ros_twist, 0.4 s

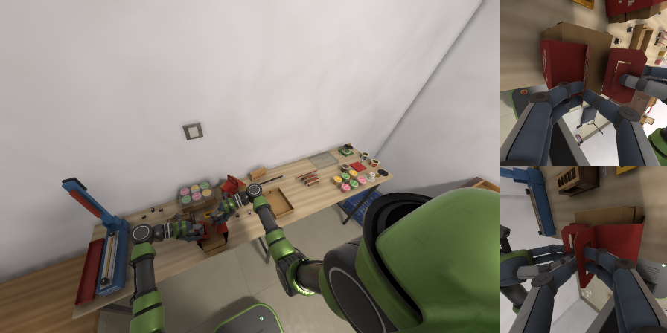R 527 -27 1019, 0 70 -71, 0 -71 -70, 0, tips 0 -6 145, 12 7 147, -12 7 146. L 505 45 998, 0 -58 -81, 0 -81 58, 0, tips 0 6 142, 12 -7 145, -12 -8 145. Base. Camera 109 -33 1762, 65 -28 -70, -39 -92 0

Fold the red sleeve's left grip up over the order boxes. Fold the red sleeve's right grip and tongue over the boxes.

right_twist: {linear: {x: 0.000, y: 0.031, z: -0.011}, angular: {x: -0.09, y: 0.00, z: 0.00}}
right_gripper: {position: 0.000}
right_thumb: {thumb_x: 0.000, thumb_y: 0.000, thumb_z: 0.000}
right_index: {index_x: 0.000, index_y: 0.000, index_z: 0.000}
right_middle: {middle_x: 0.000, middle_y: 0.000, middle_z: 0.000}
left_twist: {linear: {x: 0.000, y: 0.002, z: -0.009}, angular: {x: -0.46, y: -0.01, z: 0.00}}
left_gripper: {position: 0.000}
left_thumb: {thumb_x: 0.000, thumb_y: 0.019, thumb_z: 0.005}
left_index: {index_x: 0.000, index_y: -0.020, index_z: 0.005}
left_middle: {middle_x: 0.000, middle_y: -0.015, middle_z: 0.003}
cmd_vel: {linear: {x: 0.000, y: 0.000}, angular: {z: 0.000}}
